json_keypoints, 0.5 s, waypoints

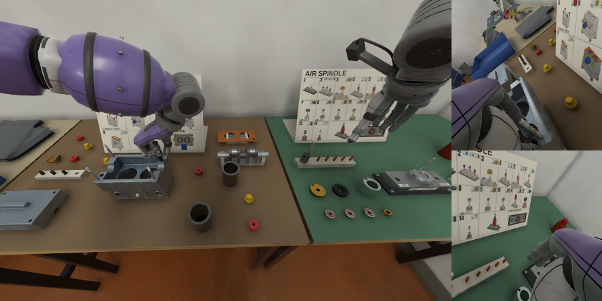R 469 -335 1044, 0 0 -100, 50 -87 0, 96, tips 15 -12 123, 21 106 124, 4 106 125, -13 107 122. L 491 197 931, -4 5 -100, 2 -100 -5, 3, tips 14 -35 124, 16 -61 125, 7 -45 63, -10 -43 56. Base. Head 0 45. Camera 183 0 1261, 71 0 -71, 0 -100 0
{"right": {"points": [468.9, -334.9, 1163.8, 440.1, -284.5, 1043.9, 497.8, -385.2, 1043.8], "thumb": [15.0, -12.1, 123.0], "index": [21.1, 105.8, 124.2], "middle": [4.0, 106.4, 125.3], "ring": [-12.5, 106.8, 121.6]}, "left": {"points": [495.9, 190.9, 1051.2, 491.1, 185.2, 930.8, 490.7, 208.1, 932.0], "thumb": [14.5, -34.9, 123.9], "index": [15.8, -60.7, 125.1], "middle": [6.6, -45.1, 62.8], "ring": [-10.2, -42.7, 56.3]}, "base": [0.0, 0.0, 0.000], "head": [0.000, 0.785]}

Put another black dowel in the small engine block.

{"right": {"points": [469.0, -334.8, 1163.7, 440.1, -284.4, 1043.7, 497.9, -385.0, 1043.7], "thumb": [14.9, -12.0, 123.1], "index": [21.1, 105.6, 124.3], "middle": [3.9, 106.3, 125.3], "ring": [-12.6, 106.7, 121.6]}, "left": {"points": [499.9, 201.0, 1142.9, 494.9, 190.7, 1022.3, 495.8, 223.0, 1023.9], "thumb": [14.9, -27.6, 123.9], "index": [14.8, -65.6, 125.1], "middle": [6.1, -43.3, 73.5], "ring": [-10.2, -40.1, 65.4]}, "head": [0.000, 0.783]}
